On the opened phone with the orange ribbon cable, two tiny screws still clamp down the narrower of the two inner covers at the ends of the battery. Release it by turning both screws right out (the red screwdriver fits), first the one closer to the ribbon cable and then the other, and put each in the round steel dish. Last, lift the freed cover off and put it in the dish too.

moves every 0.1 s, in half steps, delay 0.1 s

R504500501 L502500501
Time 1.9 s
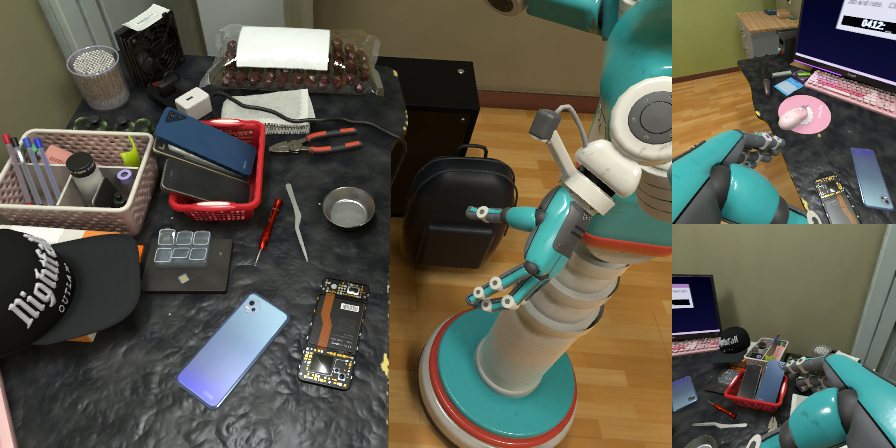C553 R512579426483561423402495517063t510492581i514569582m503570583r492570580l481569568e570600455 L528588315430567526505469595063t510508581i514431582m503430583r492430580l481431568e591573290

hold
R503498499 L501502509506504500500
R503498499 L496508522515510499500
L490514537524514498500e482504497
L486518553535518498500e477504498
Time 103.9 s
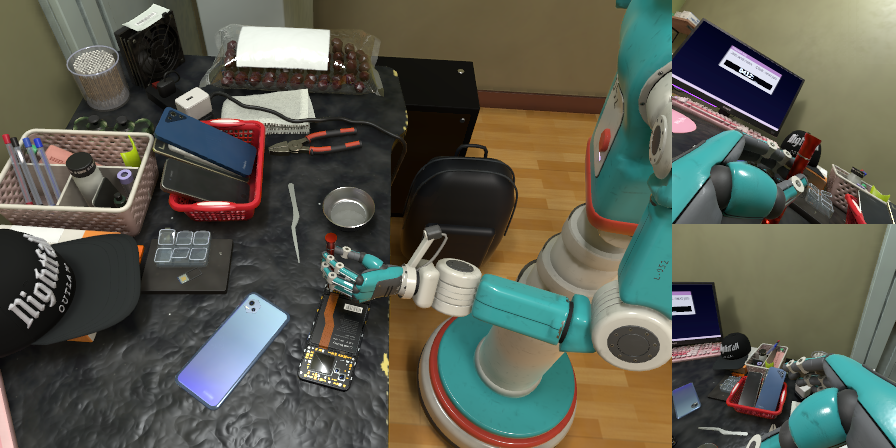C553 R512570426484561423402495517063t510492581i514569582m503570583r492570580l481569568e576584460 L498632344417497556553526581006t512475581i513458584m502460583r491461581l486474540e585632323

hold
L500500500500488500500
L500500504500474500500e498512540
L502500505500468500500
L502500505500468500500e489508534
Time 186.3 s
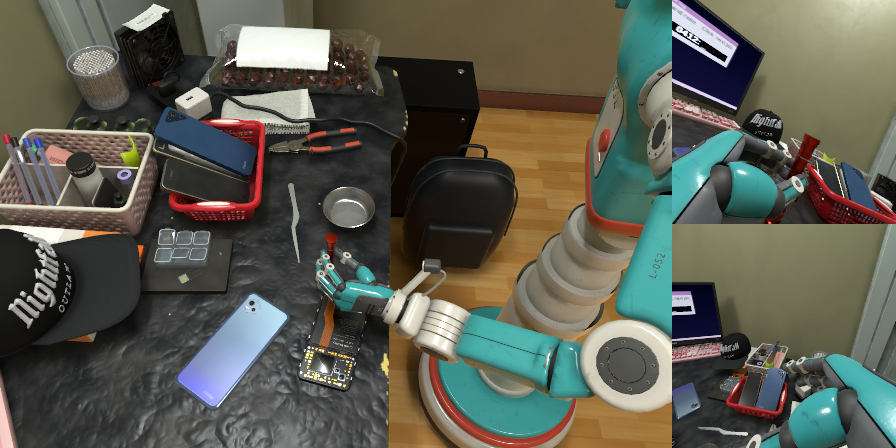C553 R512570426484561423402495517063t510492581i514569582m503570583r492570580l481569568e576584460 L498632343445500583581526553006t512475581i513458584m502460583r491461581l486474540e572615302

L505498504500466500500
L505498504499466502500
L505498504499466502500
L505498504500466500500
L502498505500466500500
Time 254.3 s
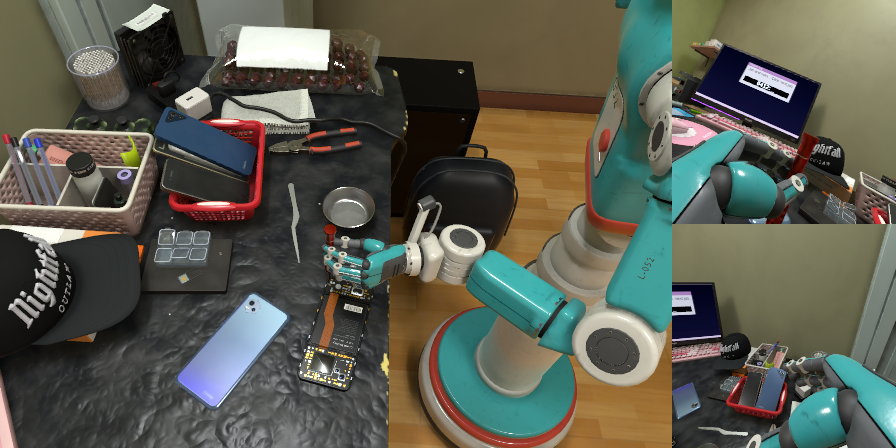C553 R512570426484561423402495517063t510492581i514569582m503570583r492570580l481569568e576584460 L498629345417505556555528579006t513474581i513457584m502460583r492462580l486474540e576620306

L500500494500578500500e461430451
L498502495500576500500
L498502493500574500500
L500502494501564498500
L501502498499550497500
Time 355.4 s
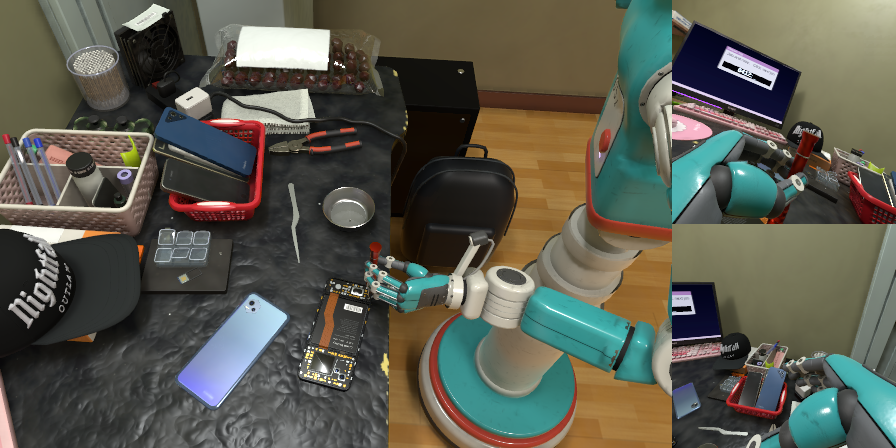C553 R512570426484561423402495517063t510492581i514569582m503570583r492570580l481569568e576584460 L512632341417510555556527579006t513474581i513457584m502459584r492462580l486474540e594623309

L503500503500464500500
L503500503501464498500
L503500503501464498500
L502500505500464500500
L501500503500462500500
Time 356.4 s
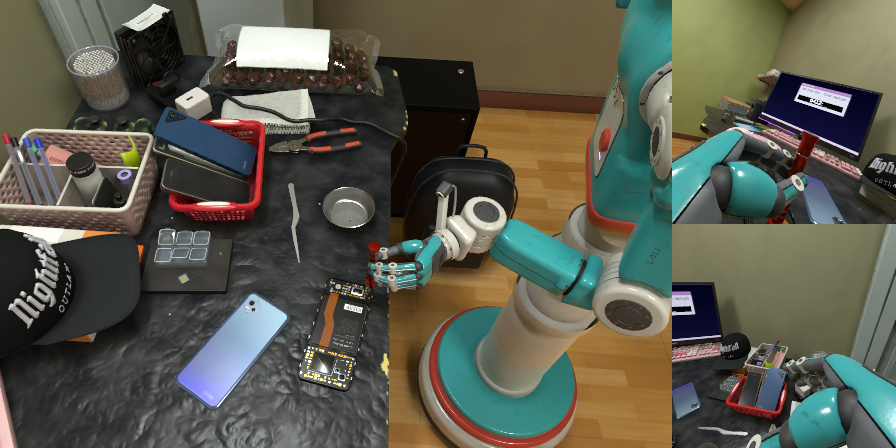C553 R512570426484561423402495517063t510492581i514569582m503570583r492570580l481569568e576584460 L511632342401511495498527596006t513474581i513457584m502459584r492462580l486474540e589634334

L499500502500464500500e459504534
L500500500502466501500e459502529
L500500500502478501500
hold
hold
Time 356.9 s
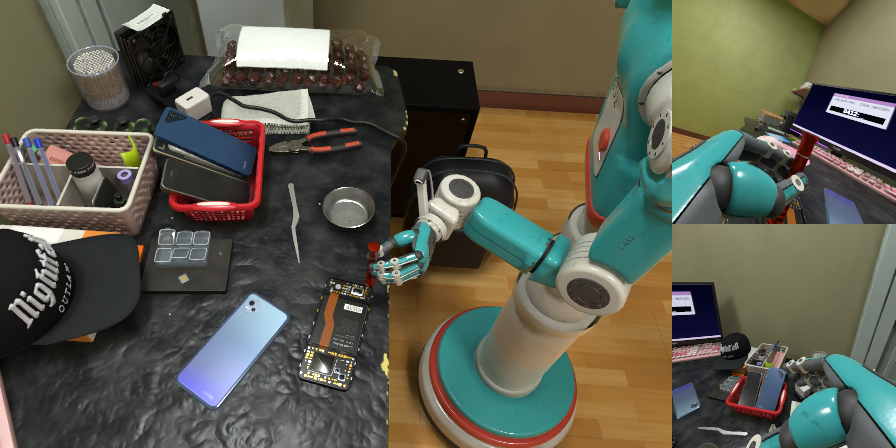C553 R512570427484561423402495517063t510492581i514569582m503570583r492570580l481569568e576584460 L511632342405511472476526593006t513474581i513457584m502459584r492462580l486474540e582635340

hold
L501492496
L501486496500502500500e494498487
L504484495500514500500
L505488493499528502500
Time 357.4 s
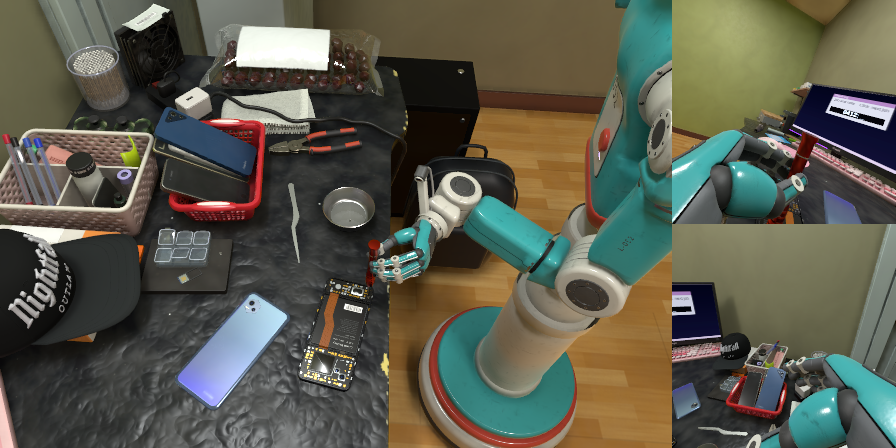C553 R512570426484561423402495517063t510492581i514569582m503570583r492570580l481569568e576584460 L511630341403511479482527595006t513474581i513457584m502459584r492462580l486474540e583635337

L507492492499548502500
L507494492500564500500
L506496489500576500500
L504498489500582500500e507434374
L504500491500584500500e490416381
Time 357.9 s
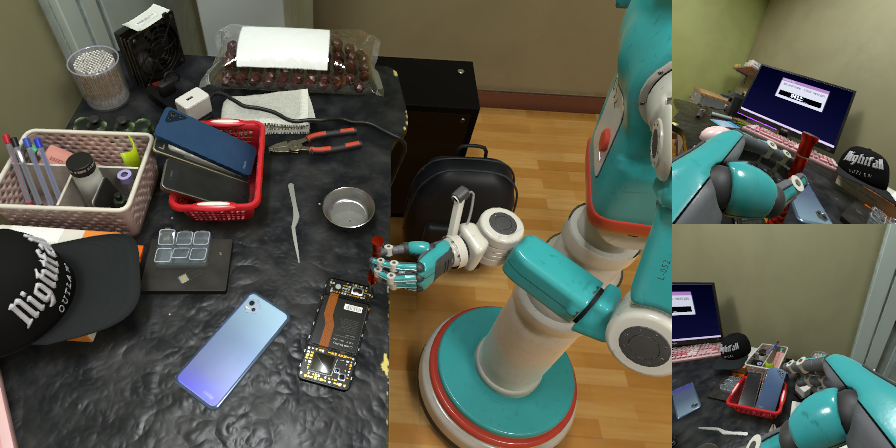C553 R512570426484561423402495517063t510492581i514569582m503570583r492570580l481569568e576584460 L512629341407511534536527589006t513474581i513457584m502459584r492462580l486474540e589625311

L502500490499584502500e476408401
L501500492499584502500e461406423
L500500494500584500500e443412446
L498502495501580498500
L498502495501574498500
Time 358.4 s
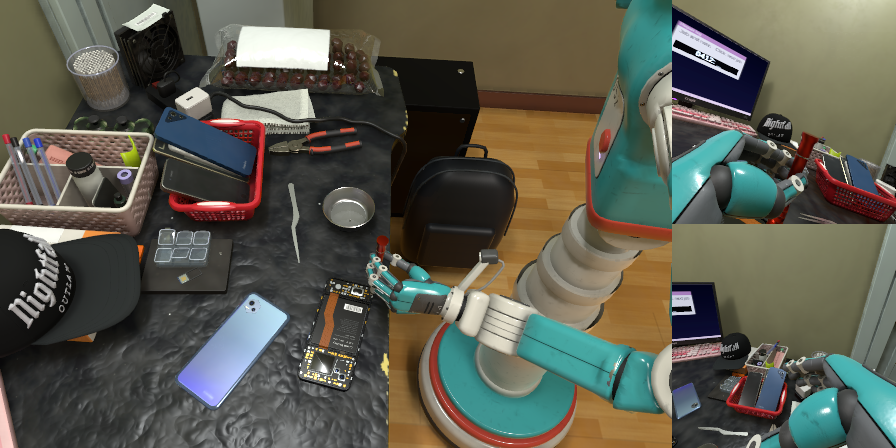C553 R512570426484561423402495517063t510492581i514569582m503570583r492570580l481569568e576584460 L513630340463511592590527533006t513474581i513457584m502459584r492462580l486474540e578602292

L498502495500562500500
L501502498501546498500
L502500501501524498500
L504498501
hold
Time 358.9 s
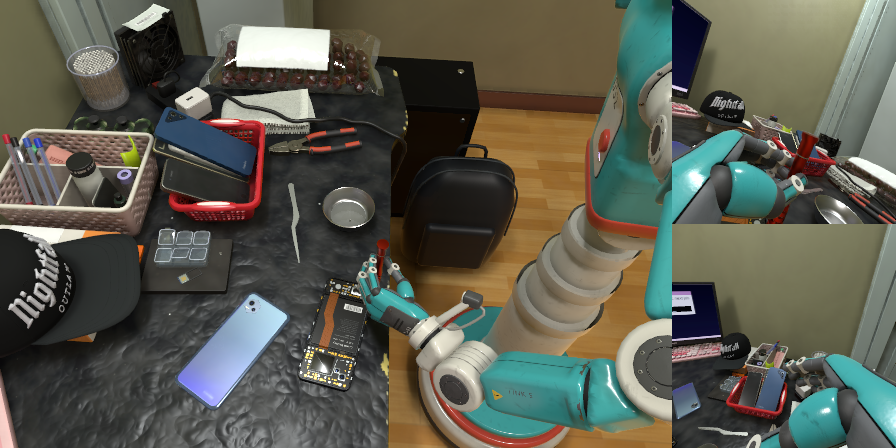C553 R512570426484561423402495517063t510492581i514569582m503570583r492570580l481569568e576584460 L513631340489511599596526508006t513474581i513457584m502459584r492462580l486474540e571599293

hold
hold
hold
hold
hold
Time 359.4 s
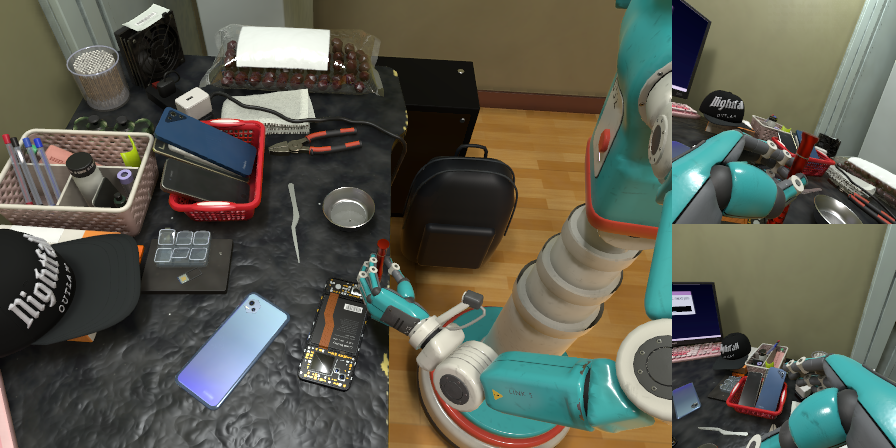C553 R512570426484561423402495517063t510492581i514569582m503570583r492570580l481569568e576584460 L513630340489511599596526508006t513474581i513457584m502459584r492462580l486474540e571599293

hold
hold
hold
hold
hold
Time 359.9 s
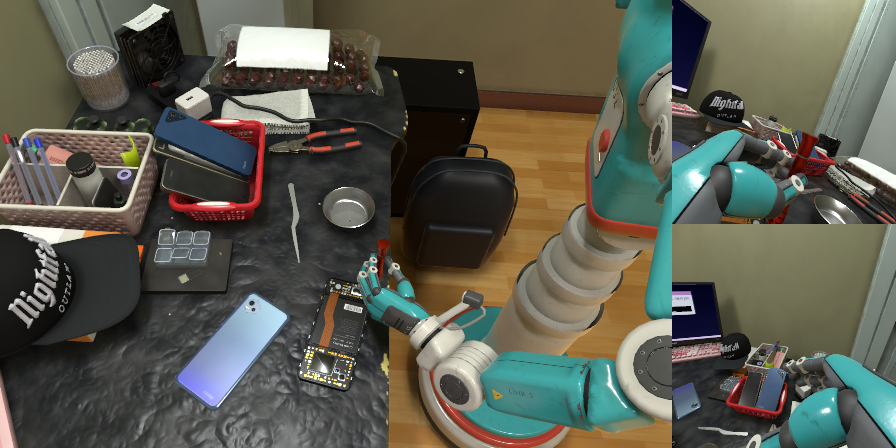C553 R512570426484561423402495517063t510492581i514569582m503570583r492570580l481569568e576584460 L513630340489511599596526508006t513474581i513457584m502459584r492462580l486474540e571599293

hold
hold
hold
hold
hold
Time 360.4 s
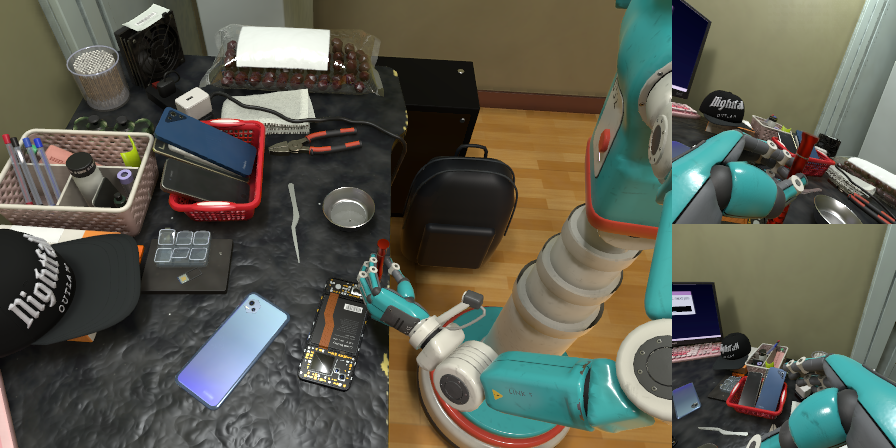C553 R512570426484561423402495517063t510492581i514569582m503570583r492570580l481569568e576584460 L513630340489511599596526508006t513474581i513457584m502459584r492462580l486474540e571599293

hold
hold
hold
hold
hold
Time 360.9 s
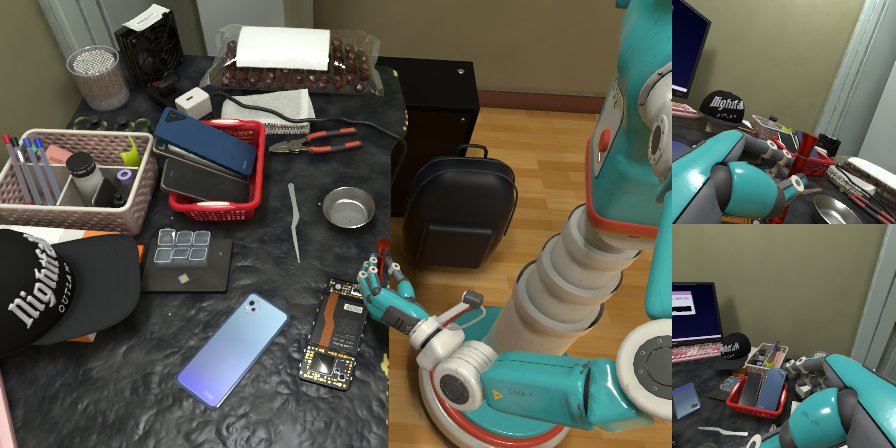C553 R512570426484561423402495517063t510492581i514569582m503570583r492570580l481569568e576584460 L513630340489511599596526508006t513474581i513457584m502459584r492462580l486474540e571599293

hold
hold
hold
hold
hold
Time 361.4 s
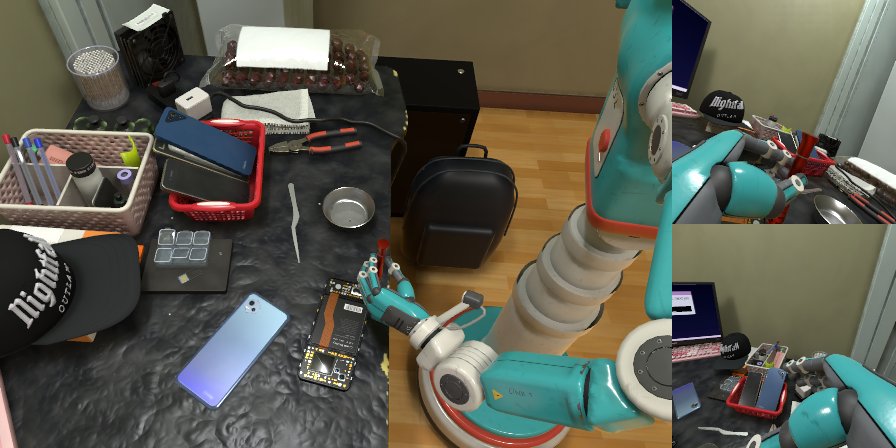C553 R512570426484561423402495517063t510492581i514569582m503570583r492570580l481569568e576584460 L513630340489511599596526508006t513474581i513457584m502459584r492462580l486474540e571599293

hold
hold
hold
hold
hold
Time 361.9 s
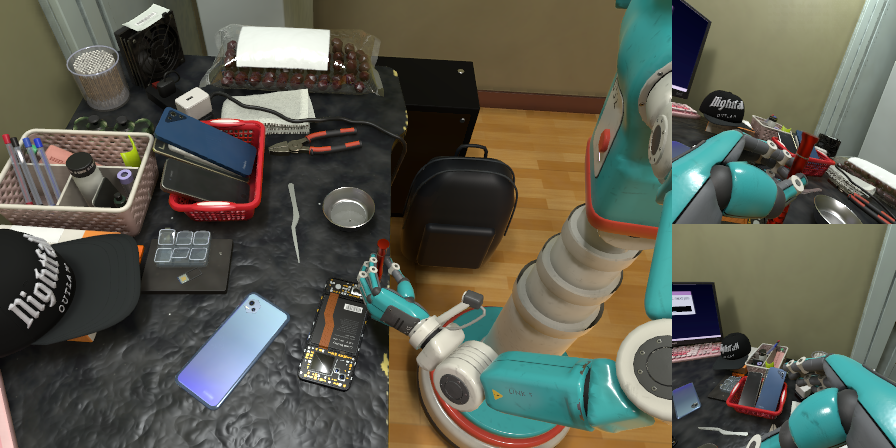C553 R512570426484561423402495517063t510492581i514569582m503570583r492570580l481569568e576584460 L513630340489511599596526508006t513474581i513457584m502459584r492462580l486474540e571599293

hold
hold
hold
hold
hold
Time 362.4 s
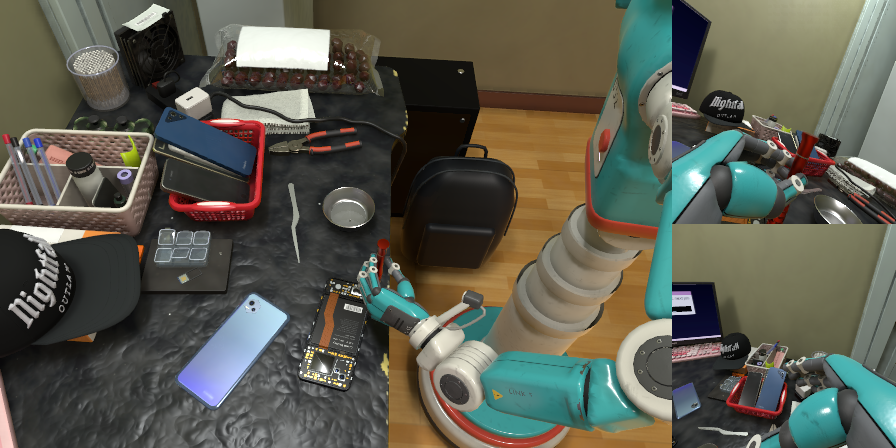C553 R512570426484561423402495517063t510492581i514569582m503570583r492570580l481569568e576584460 L513630340489511599596526508006t513474581i513457584m502459584r492462580l486474540e571599293

hold
hold
hold
hold
hold
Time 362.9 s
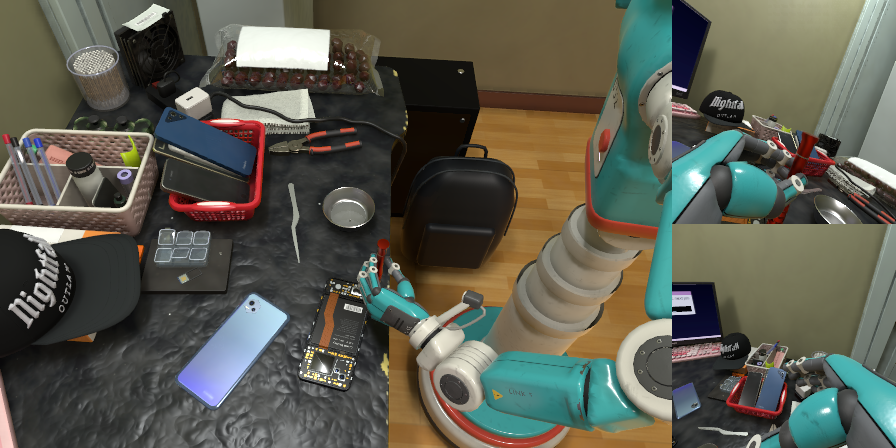C553 R512570426484561423402495517063t510492581i514569582m503570583r492570580l481569568e576584460 L513630340489511599596526508006t513474581i513457584m502459584r492462580l486474540e571599293

hold
hold
hold
hold
hold
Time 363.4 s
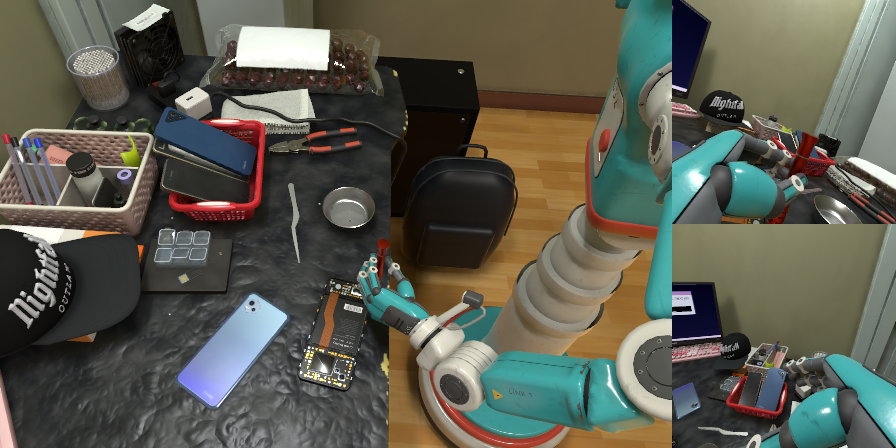C553 R512570426484561423402495517063t510492581i514569582m503570583r492570580l481569568e576584460 L513630340489511599596526508006t513474581i513457584m502459584r492462580l486474540e571599293

hold
hold
hold
hold
hold
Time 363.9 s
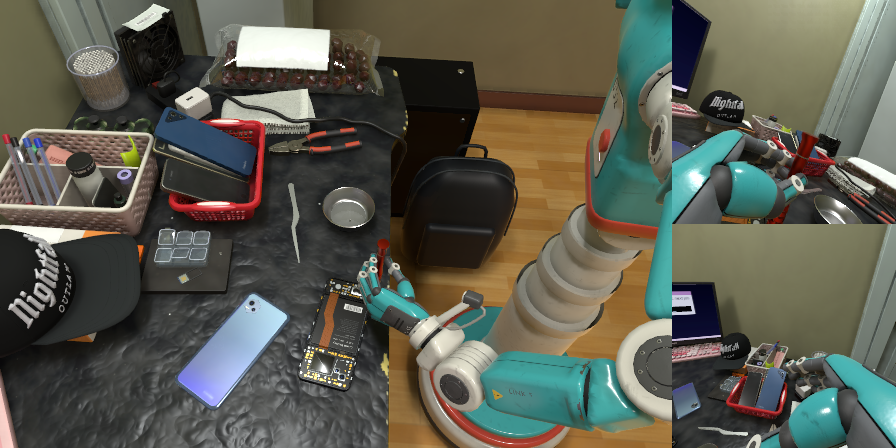C553 R512570426484561423402495517063t510492581i514569582m503570583r492570580l481569568e576584460 L513630340489511599596526508006t513474581i513457584m502459584r492462580l486474540e571599293

hold
hold
hold
hold
hold
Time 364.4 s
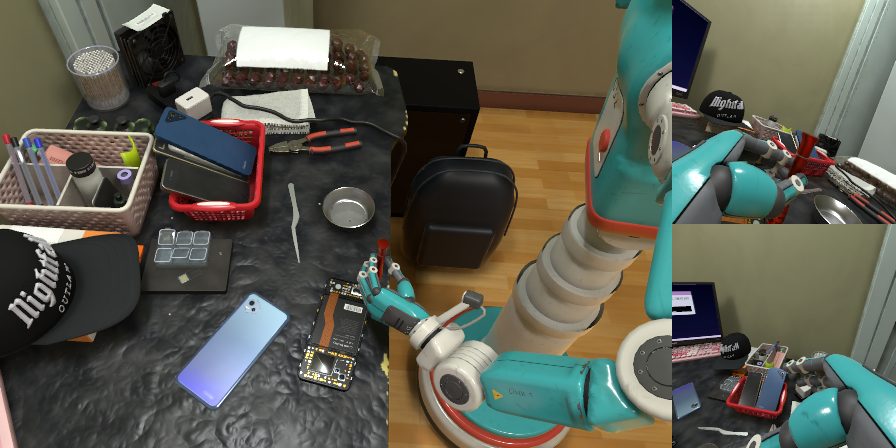C553 R512570426484561423402495517063t510492581i514569582m503570583r492570580l481569568e576584460 L513630340489511599596526508006t513474581i513457584m502459584r492462580l486474540e571599293

hold
hold
hold
hold
hold
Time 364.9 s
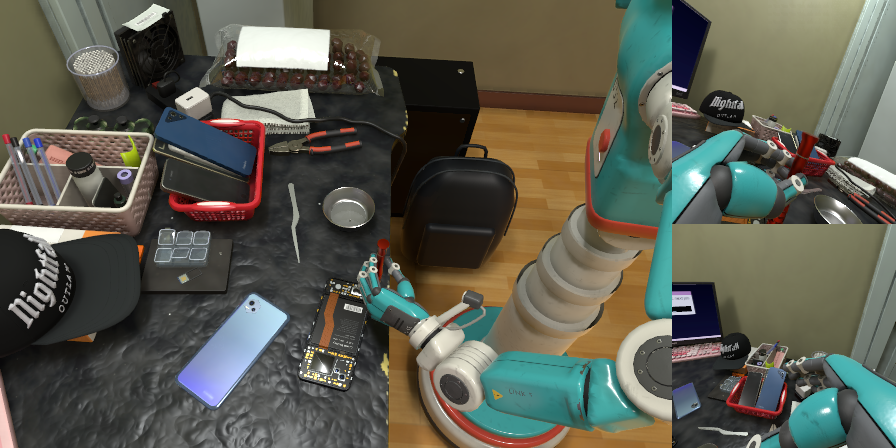C553 R512570426484561423402495517063t510492581i514569582m503570583r492570580l481569568e576584460 L513630340489511599596526508006t513474581i513457584m502459584r492462580l486474540e571599293

hold
L502492505
L501486513500502500500
L497478525
L494472534
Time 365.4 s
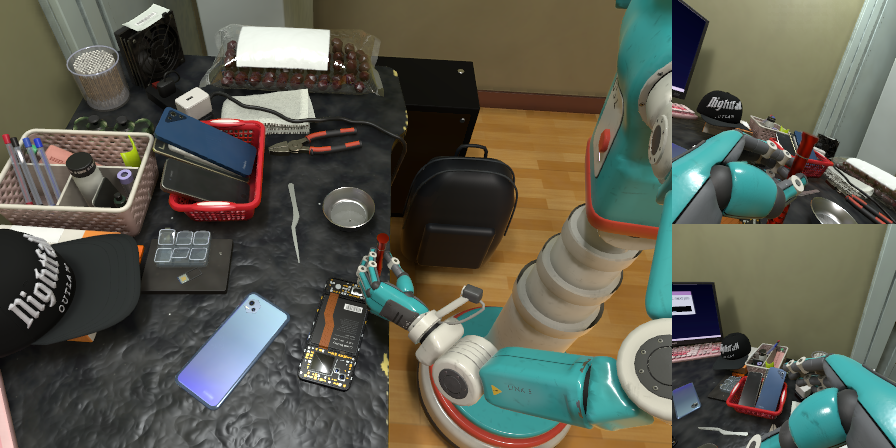C553 R512570426484561423402495517063t510492581i514569582m503570583r492570580l481569568e576584460 L512627343490511599596526507006t513474581i513457584m502459584r492462580l486474540e571599293

L492472544500502500500
L490474550500504500500
L489484558500508500500
L487492561500512500500
L484496565500512500500
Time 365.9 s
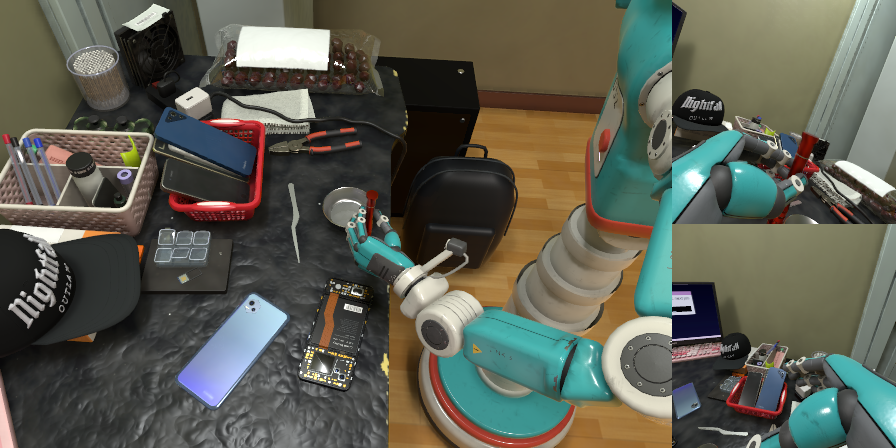C553 R512570426484561423402495517063t510492581i514569582m503570583r492570580l481569568e576584460 L508623358497510599597526500006t513474581i513457584m502459584r492462580l486474540e567603296

L485498563499512502500
L489500558497512501500
L490500550498510499500
L494500534500506500500
L497502518500504500500
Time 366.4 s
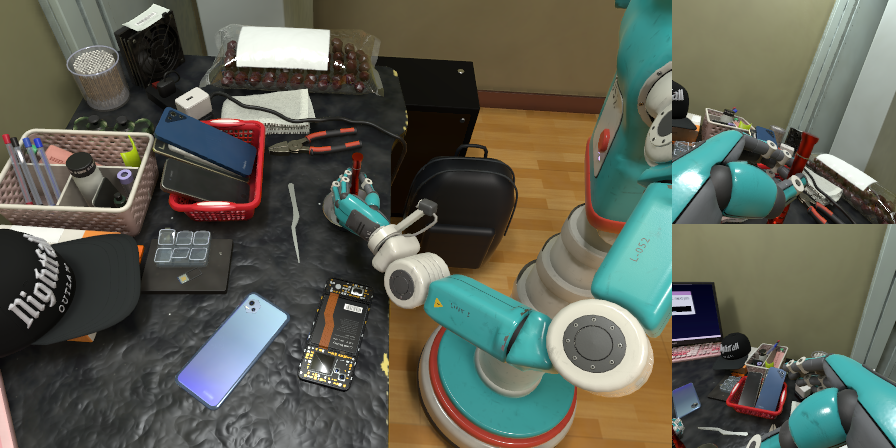C553 R512570426484561423402495517063t510492581i514569582m503570583r492570580l481569568e576584460 L505624371505511599596526492006t513474581i513457584m502459584r492462580l486474540e560609303

L502502507
hold
hold
hold
hold
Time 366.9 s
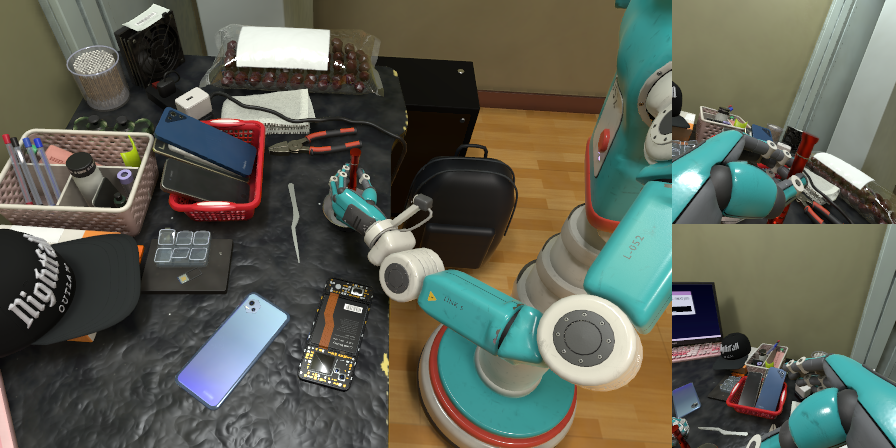C553 R512570426484561423402495517063t510492581i514569582m503570583r492570580l481569568e576584460 L505624371506511599596526492006t513474581i513457584m502459584r492462580l486474540e559609304

hold
hold
L503498499
hold
hold
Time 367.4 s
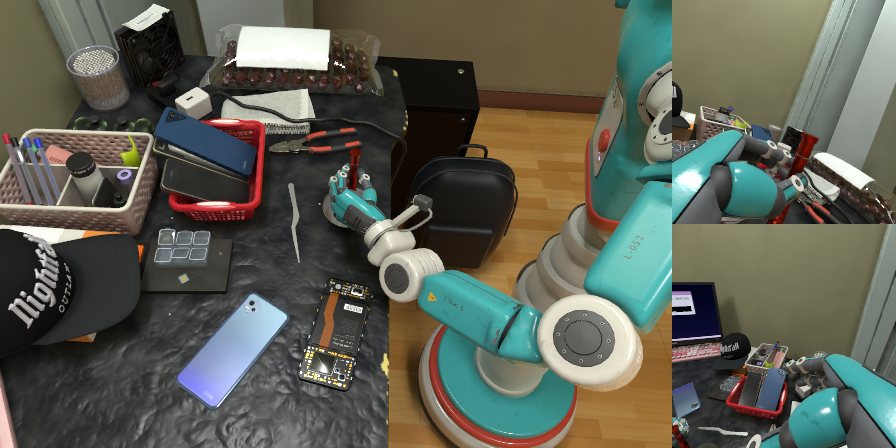C553 R512570426484561423402495517063t510492581i514569582m503570583r492570580l481569568e576584460 L505624371506511599596526492006t513474581i513457584m502459584r492462580l486474540e559609304

hold
hold
hold
hold
hold
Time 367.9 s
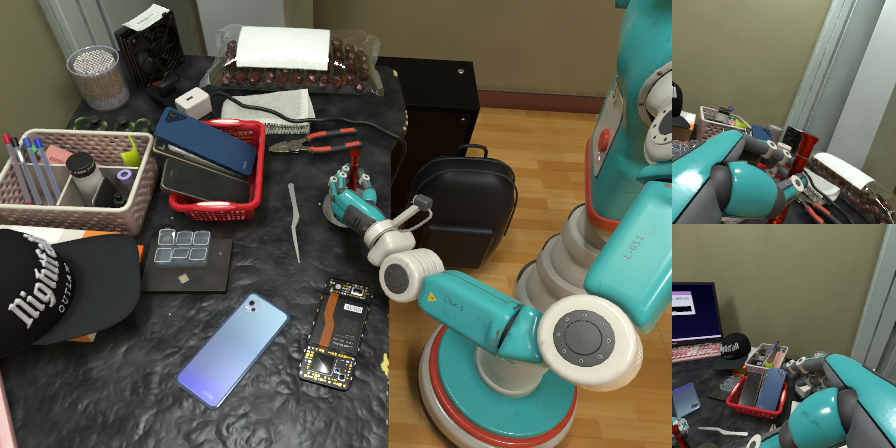C553 R512570426484561423402495517063t510492581i514569582m503570583r492570580l481569568e576584460 L505624371506511599596526492006t513474581i513457584m502459584r492462580l486474540e559609304

hold
L504502500500494500500
L505506498500488500500
L504510495502482501500
L505514493500478500500
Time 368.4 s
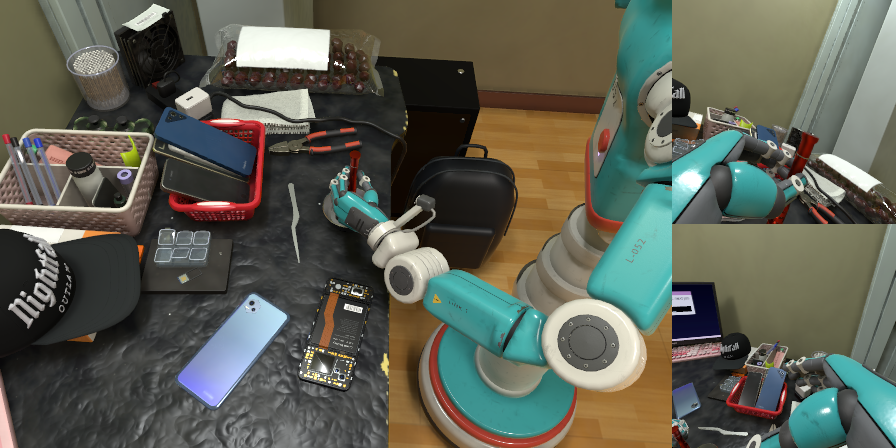C553 R512570426484561423402495517063t510492581i514569582m503570583r492570580l481569568e576584460 L505626370498511599597526499006t513474581i513457584m502459584r492462580l486474540e562612304

L504510491500482500500
L504504491500488500500
L504500491
L502496488
L502494488
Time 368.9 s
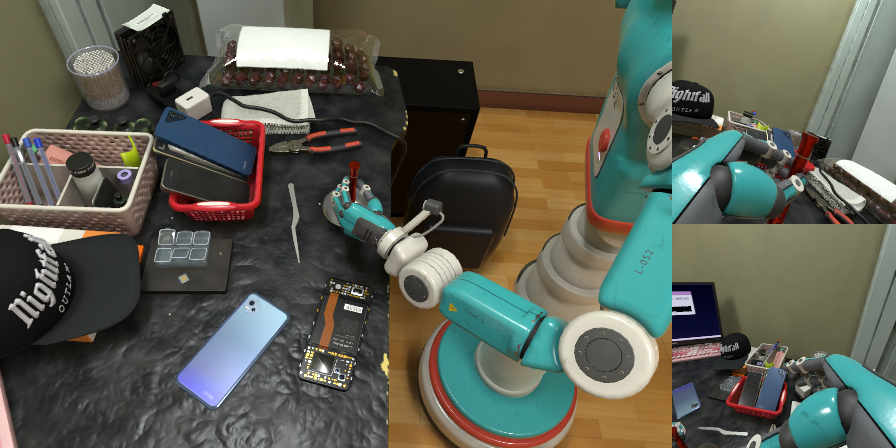C553 R512570426484561423402495517063t510492581i514569582m503570583r492570580l481569568e576584460 L505627368488511599596526508006t513474581i513457584m502459584r492462580l486474540e567615304

L502496488
L502496488
L504494489
L506490485
L508488479
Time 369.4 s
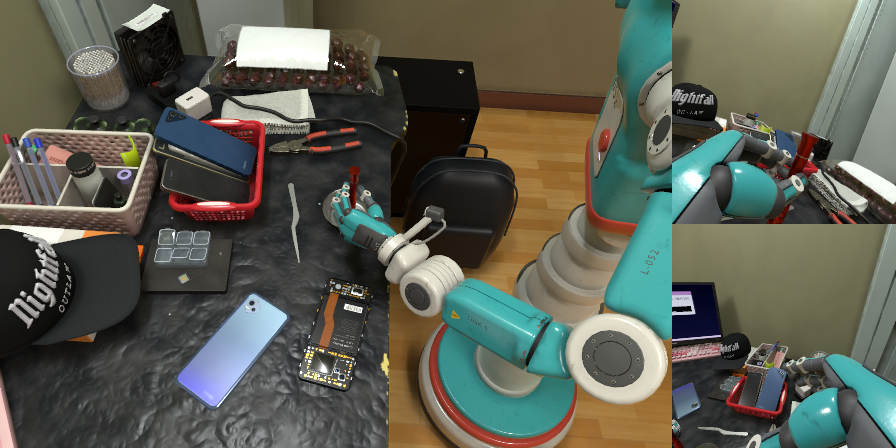C553 R512570426484561423402495517063t510492581i514569582m503570583r492570580l481569568e576584460 L505626364488511599596526508006t513474581i513457584m502459584r492462580l486474540e567613302

L508490479
L508490486
L505492491
L503496497
hold
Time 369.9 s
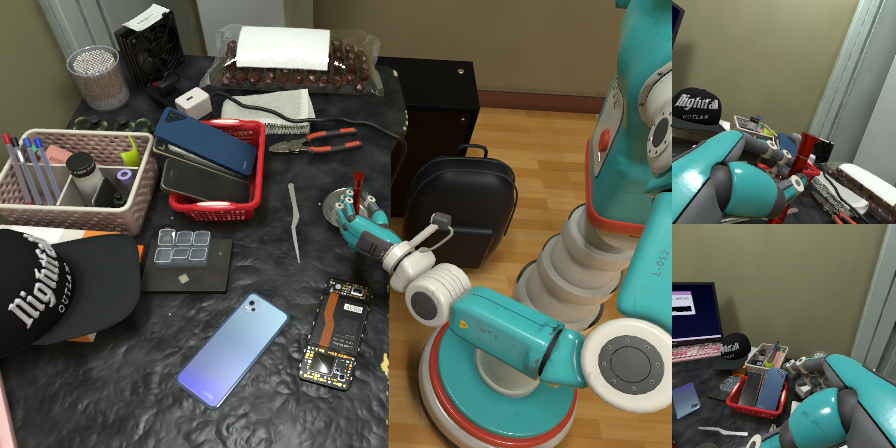C553 R512570426484561423402495517063t510492581i514569582m503570583r492570580l481569568e576584460 L506624361488511599596526508006t513474581i513457584m502459584r492462580l486474540e568610300

hold
hold
Le488490498
Le482480495
Le481478495
Le482482497
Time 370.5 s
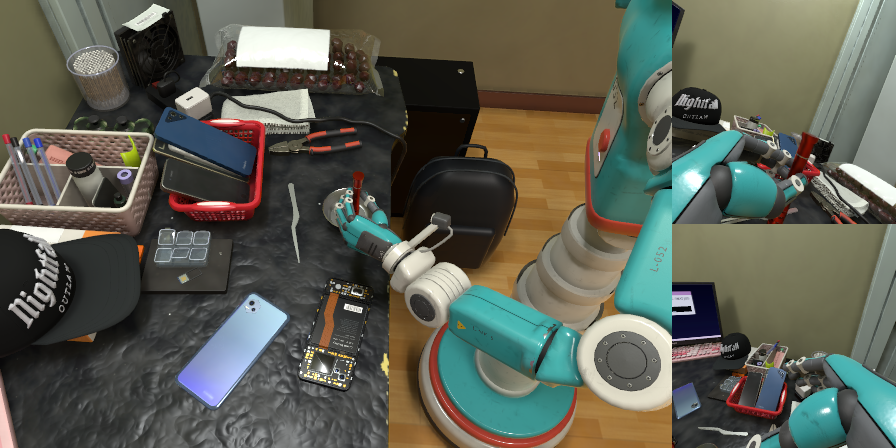C553 R512570426484561423402495517063t510492581i514569582m503570583r492570580l481569568e576584460 L506624361488511599596526508006t513474581i513457584m502459584r492462580l486474540e566607299

L502500494503494499500
L501500487506486496500
L500502478510474491500
L499502470513464488500e534524500
L499504463516458487500
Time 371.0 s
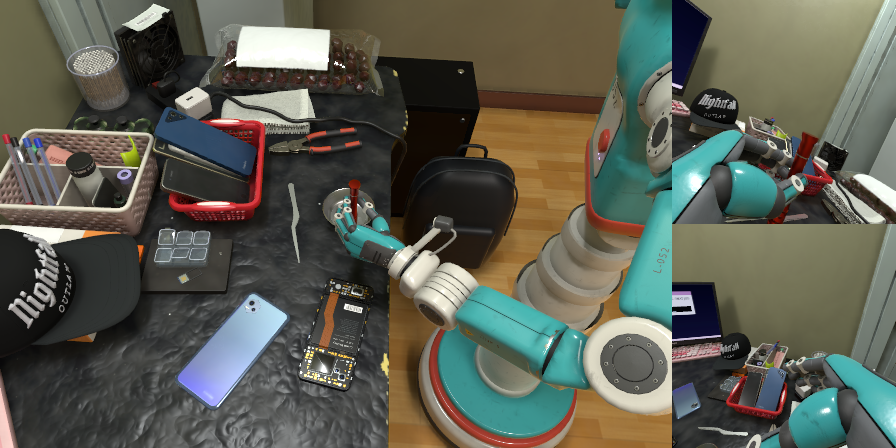C553 R512570426484561423402495517063t510492581i514569582m503570583r492570580l481569568e576584460 L505625355468505595594518531006t513474581i513457584m502459584r492462580l486474540e570609298

L499506459516456487500
L499506457516456485500
L499506457516456485500
L500508460516454485500
L500508460516454485500
